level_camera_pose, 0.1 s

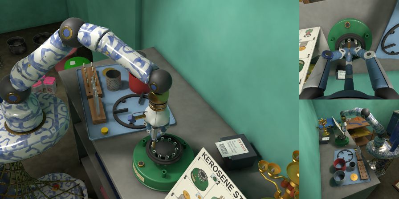R 52 842 729, -1 100 0, 17 0 99, 2, tips 0 -9 146, 8 4 146, -8 4 146. Base. Camera 1052, 3 68 74, 100 -4 0
R513711432499600500517500599002t500500500i500500500m500500500 B500500500

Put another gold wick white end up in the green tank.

R513711432499600500517500599000t500511494i487491491m515492490
